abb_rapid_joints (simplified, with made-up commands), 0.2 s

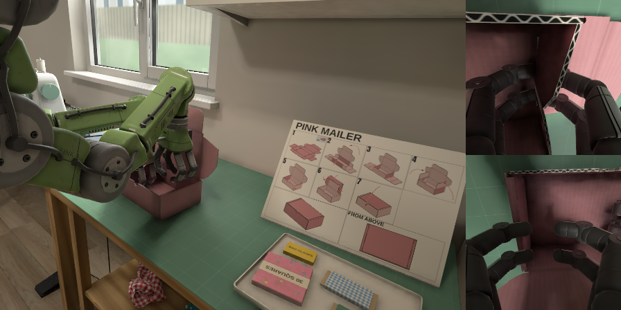R joints -21 -8 53 74 107 165 37, 457 -43 89, 0 3 -100, 0 100 3, 22, tips 19 -19 131, 18 19 130, -18 19 130, -18 -20 131. L joints -19 -25 72 53 29 -124 -30, 457 135 13, 7 23 -97, -2 97 23, 0, tips 18 -1 138, 18 -15 139, -18 -15 141, -18 1 135. Torso joints 638. Base. Camera 8 -584 417, 75 57 -33, 63 -77 9
T_ROB_R: MoveAbsJ [-21.3,-8.2,53.4,73.7,106.6,165.0,36.9], v10, fine, tool0;
T_ROB_R: g_MoveTo 22.2;
T_ROB_R: Set_thumb [18.6,-19.5,131.2];
T_ROB_R: Set_index [18.4,18.8,130.5];
T_ROB_R: Set_middle [-18.4,18.6,130.1];
T_ROB_R: Set_ring [-18.4,-19.5,131.0];
T_ROB_L: MoveAbsJ [-18.5,-25.4,71.7,53.3,29.3,-124.4,-30.0], v10, fine, tool0;
T_ROB_L: g_MoveTo 0.0;
T_ROB_L: Set_thumb [18.1,-0.6,138.0];
T_ROB_L: Set_index [18.4,-14.6,139.0];
T_ROB_L: Set_middle [-18.4,-15.1,141.1];
T_ROB_L: Set_ring [-18.4,1.0,135.0];
Set_torso [637.6];
Set_base [0.0,0.0,0.0];

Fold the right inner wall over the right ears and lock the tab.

T_ROB_R: MoveAbsJ [-21.1,-8.1,53.5,73.5,106.7,165.1,36.7], v10, fine, tool0;
T_ROB_R: g_MoveTo 25.0;
T_ROB_R: Set_thumb [18.6,-21.9,130.6];
T_ROB_R: Set_index [18.4,21.8,130.5];
T_ROB_R: Set_middle [-18.4,21.8,130.7];
T_ROB_R: Set_ring [-18.4,-21.8,130.8];
T_ROB_L: MoveAbsJ [-18.8,-25.0,70.3,52.6,28.4,-123.5,-30.1], v50, fine, tool0;
T_ROB_L: Set_thumb [18.1,-9.3,131.8];
T_ROB_L: Set_index [18.4,-12.9,140.2];
T_ROB_L: Set_middle [-18.4,-15.1,142.7];
T_ROB_L: Set_ring [-18.4,-5.9,130.8];
